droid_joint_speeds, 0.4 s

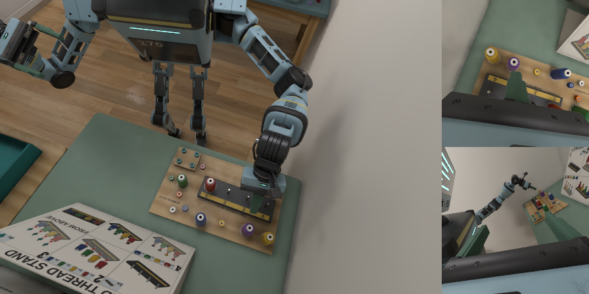R joints 55 33 27 131 -65 87 5, 380 -245 315, 26 96 -11, 89 -28 -36, 110. L joints 102 47 -55 77 -117 75 16, 704 377 130, 54 -6 -84, -12 -99 0, 0. Torso joints 357. Base. Camera 860 259 778, -47 1 -88, -9 99 6

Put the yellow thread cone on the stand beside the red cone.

[0.00, 0.00, 0.00, 0.00, 0.00, 0.00, 0.00, 0.00, 0.04, -0.03, 0.00, -0.10, -0.02, 0.01, -0.02, 0.64, 0.000, 0.000, 0.000, 0.000]
